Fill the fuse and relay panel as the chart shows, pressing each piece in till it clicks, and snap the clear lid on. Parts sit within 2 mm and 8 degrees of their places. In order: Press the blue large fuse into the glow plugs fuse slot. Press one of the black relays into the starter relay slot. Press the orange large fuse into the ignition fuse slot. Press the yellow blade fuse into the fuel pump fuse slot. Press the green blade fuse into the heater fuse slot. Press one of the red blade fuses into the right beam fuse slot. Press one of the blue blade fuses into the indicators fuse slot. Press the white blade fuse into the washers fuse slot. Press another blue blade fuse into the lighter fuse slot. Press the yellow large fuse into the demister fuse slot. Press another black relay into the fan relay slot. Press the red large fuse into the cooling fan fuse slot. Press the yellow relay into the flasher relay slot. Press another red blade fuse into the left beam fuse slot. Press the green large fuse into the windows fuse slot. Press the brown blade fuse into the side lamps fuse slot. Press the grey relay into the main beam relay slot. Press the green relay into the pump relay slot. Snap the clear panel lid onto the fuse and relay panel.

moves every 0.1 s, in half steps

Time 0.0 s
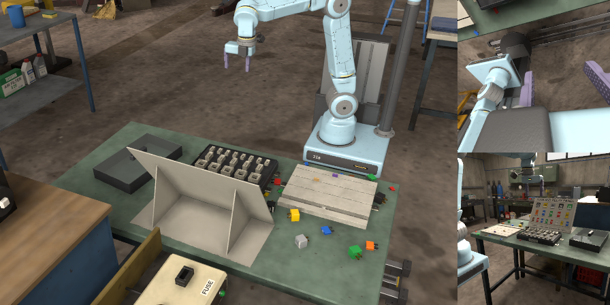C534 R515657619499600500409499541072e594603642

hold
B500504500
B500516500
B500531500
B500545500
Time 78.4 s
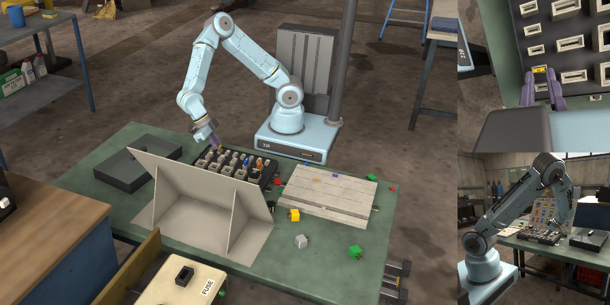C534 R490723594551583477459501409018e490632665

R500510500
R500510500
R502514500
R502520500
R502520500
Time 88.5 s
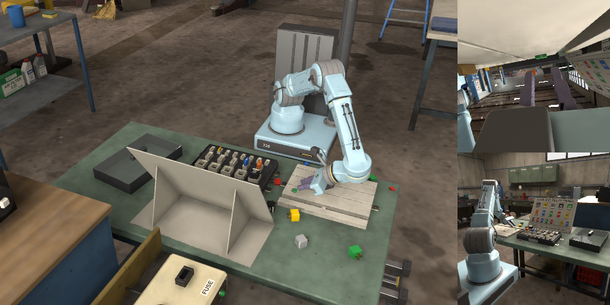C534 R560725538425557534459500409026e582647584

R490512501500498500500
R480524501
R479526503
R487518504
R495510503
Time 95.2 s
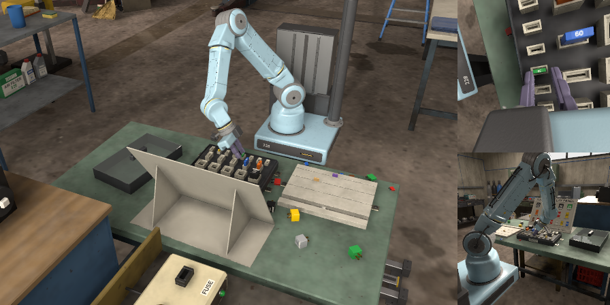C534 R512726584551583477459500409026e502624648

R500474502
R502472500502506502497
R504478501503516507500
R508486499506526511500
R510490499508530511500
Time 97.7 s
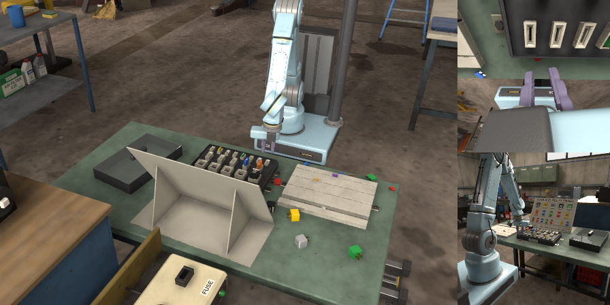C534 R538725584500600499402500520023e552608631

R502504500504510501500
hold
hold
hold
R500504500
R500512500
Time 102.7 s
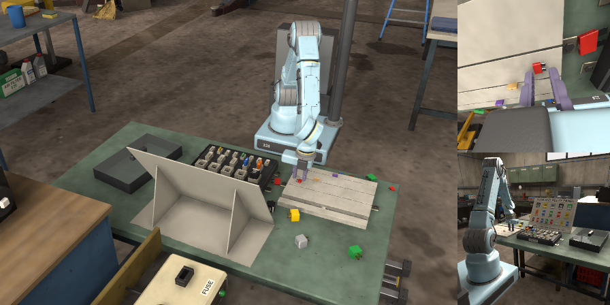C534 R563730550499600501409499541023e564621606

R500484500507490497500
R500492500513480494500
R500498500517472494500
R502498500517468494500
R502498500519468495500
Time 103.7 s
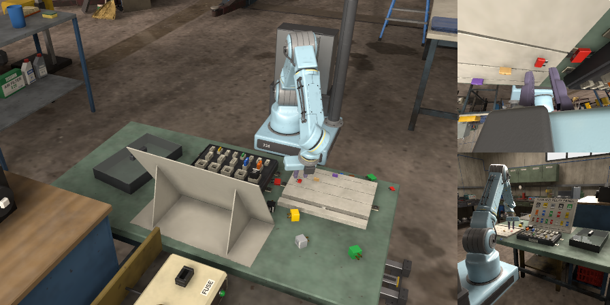C534 R564727550496595532401499489023e560628598

R504498503520470503500
R504498503520470503503
R502498500518468505500
R502498500517468507500
R504500503519468507500
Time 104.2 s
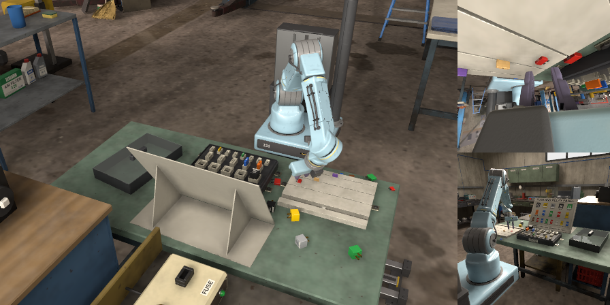C534 R565726550480587545408499461026e564633593

R504498503519468509500
R502498500517468509500
R504498503515468510500
R502500502516468513500
R502498502516470513500
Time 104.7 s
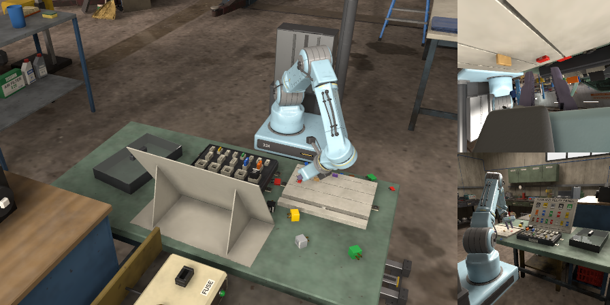C534 R566726551458577549424500435026e572637589

R502498500514470512500
R502498500512468514500
R502500500512468514500
R502500502512468516500
R502498502512468516500
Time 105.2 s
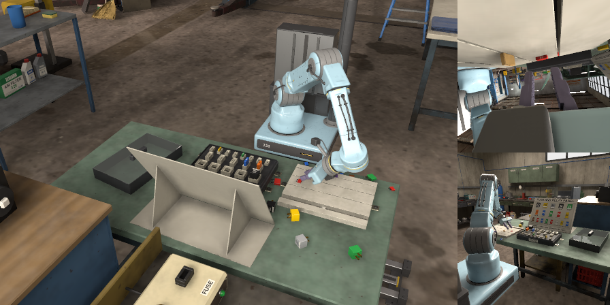C534 R566726551435564541446500416026e580640589

R502498500510470516500
R500498500506478511500
R500500500503486507500
R500500500501494504500
hold
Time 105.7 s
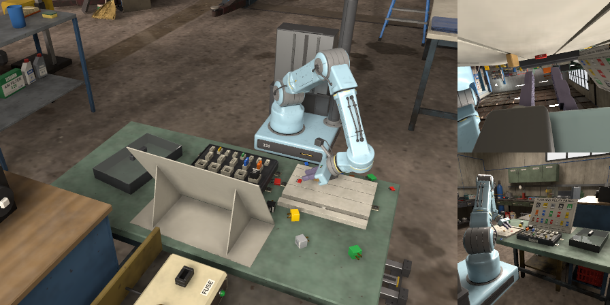C534 R566726551425557534459500409026e586640590

hold
hold
R488512500
R479524503
R481524503
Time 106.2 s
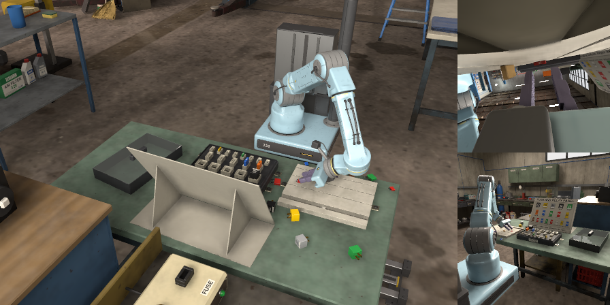C534 R563729552425557534459500409026e585641589

R490518502500498500500
R494510501
R498506502
hold
hold
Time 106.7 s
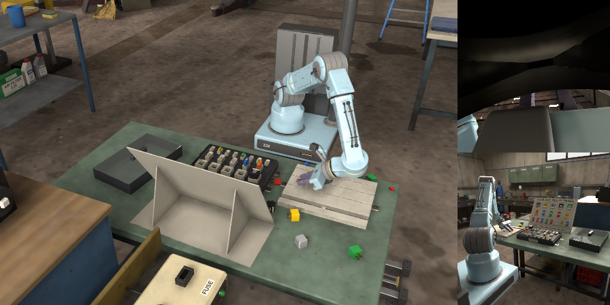C534 R562731552425557533460500408026e584642588

R500498500500500500474
hold
R500500500
hold
hold
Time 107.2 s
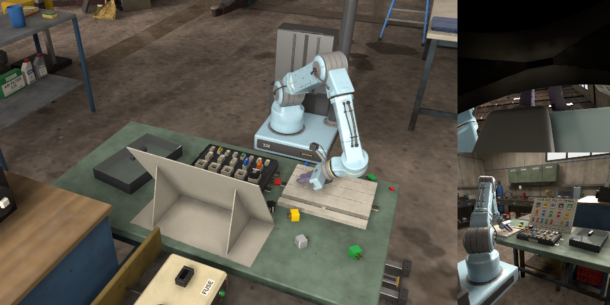C534 R562731552425557533460500408018e584642588

hold
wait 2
R500490500
R500478500498500498500
R493472503494500487500
R485474508491500476500
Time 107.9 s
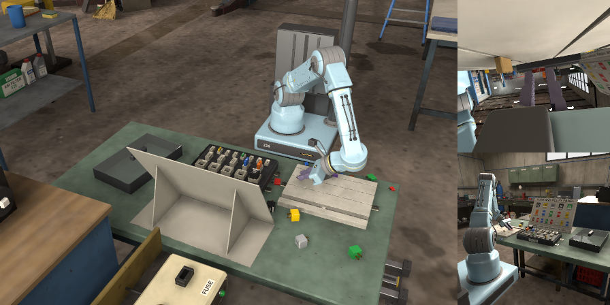C534 R561726552428562531460500408018e582638590

R478472513488502470500
R475470517487502468500
R466470521485502465500
R460470524485502465500
R453472527485500465500
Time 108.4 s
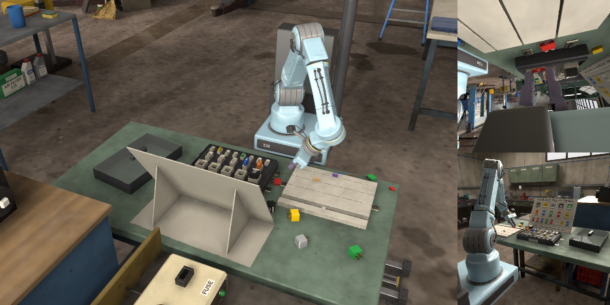C534 R553718558451584523459501409018e566623604

R447472532483500465500
R438474537485502465500
R431478542485502465500
R429482544485502465500
R426484546485502465500
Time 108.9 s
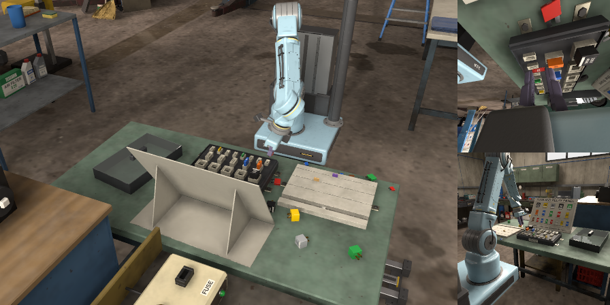C534 R535712569481598509459500409018e550611624

R424492545485500465500
R424498545485500465500
R431502542485500465500
R436506539485502465500
R442514536485502465500
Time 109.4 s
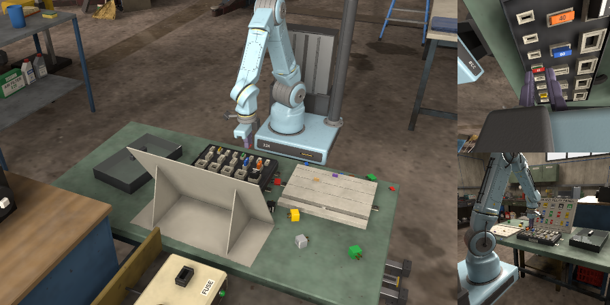C534 R516713580513599495458501409018e536609638

R451516531485500465500
R460520524485500465500
R465522521485500465500
R469526518485500465500
R476526515487500468500
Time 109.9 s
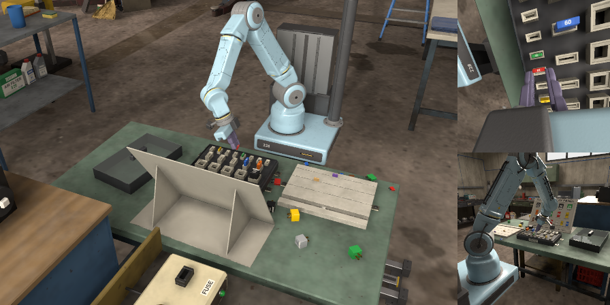C534 R506719587543589482459501409018e517615644

R484520510489500476500
R491510505492500485500
R498504502
hold
hold
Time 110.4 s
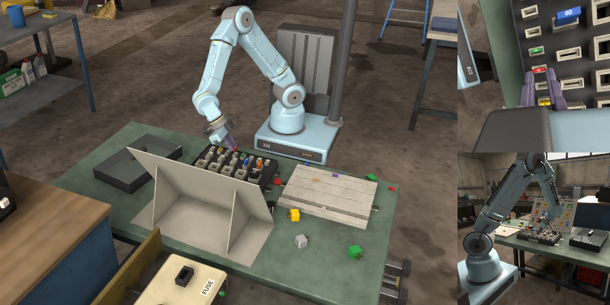C534 R504721587551583478459501409018e508620647

hold
R500508500500502502500
R500516502
R500516502
R500512500
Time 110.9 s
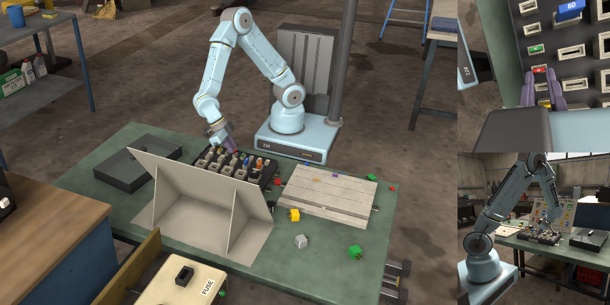C534 R504724588550583477458500409018e507621646

R500510500
R500512500
R500514500
R500518500
R502520500
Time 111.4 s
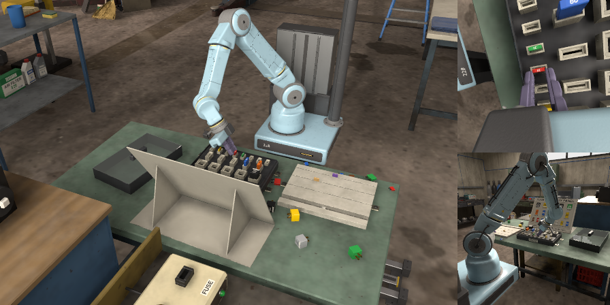C534 R504726588551583476458500409018e505622646

R502518500502500502500
R502512500
R500506500
hold
hold
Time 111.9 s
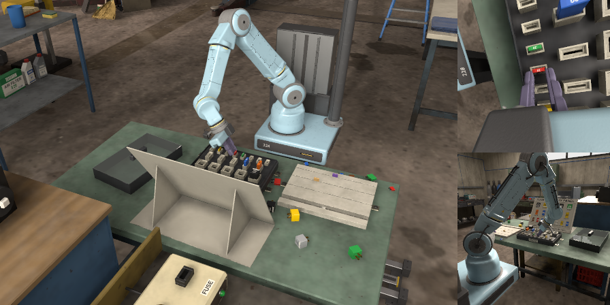C534 R504726588550583477458500409018e505622646

R500506500502500500510
R500506500502500500508
hold
hold
hold
R502498500
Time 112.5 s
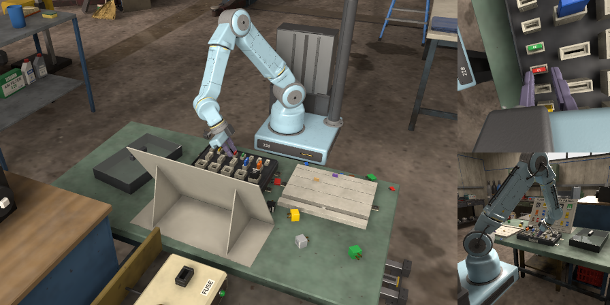C534 R504726588550584477458501409026e505622646

R502492502
R502478502
R502468500500500502500
R508472499502496510500
R514480500509492520500
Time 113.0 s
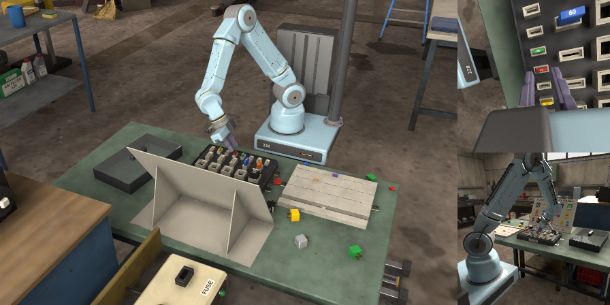C534 R505720588546586480460500408026e510618647

R522484499512490528500
R529484498512488530500
R535486499511488532500
R541490498511488532500
R549494499511488532500
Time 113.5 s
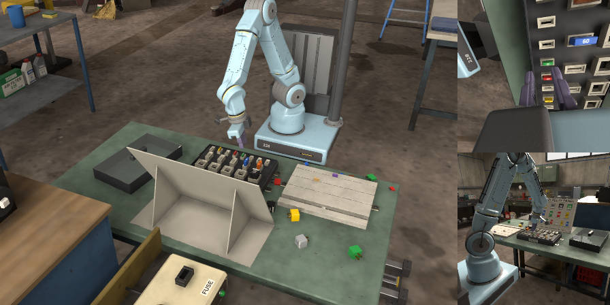C534 R515717588521598493470500405026e528610643

R557496498511488534500
R565500498509488534500
R571502496507488533500
R575504497507488533500
R583504498507488533500
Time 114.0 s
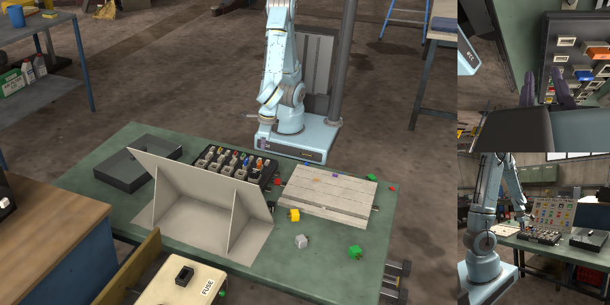C534 R534717587490599502481500402026e547606640

R585508499507488533500
R583510498507490533500
R581512496505490533500
R579514498503488533500
R575516497503488535500
